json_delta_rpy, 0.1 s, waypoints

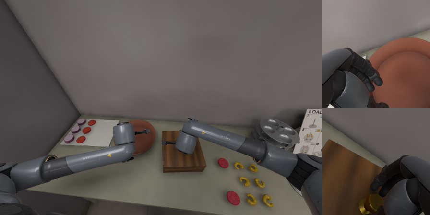R 501 -55 122, 3 -5 -100, 99 -12 4, 40, tips 16 18 124, 26 75 125, 6 75 124, -13 40 67. L 465 220 172, 0 -1 -100, -86 -51 0, 29, tips 17 -24 124, 26 -69 124, 6 -69 125, -13 -40 67. Base. Camera 133 12 723, 73 10 -67, 14 -99 0

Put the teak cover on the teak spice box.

{"right": {"position": {"x": -0.4, "y": -0.1, "z": 30.0}, "grip": 0.46, "thumb": {"thumb_x": 0.0, "thumb_y": -3.0, "thumb_z": 0.0}, "index": {"index_x": 0.0, "index_y": 3.0, "index_z": 0.0}, "middle": {"middle_x": 0.0, "middle_y": 2.0, "middle_z": 0.0}, "ring": {"ring_x": -0.1, "ring_y": 0.1, "ring_z": -0.3}}, "left": {"position": {"x": 0.3, "y": 0.7, "z": 0.4}, "thumb": {"thumb_x": 0.1, "thumb_y": -0.1, "thumb_z": 0.0}, "index": {"index_x": -0.4, "index_y": 0.0, "index_z": 0.0}, "middle": {"middle_x": 0.0, "middle_y": 0.1, "middle_z": 0.0}, "ring": {"ring_x": -0.1, "ring_y": 0.0, "ring_z": 0.1}}}
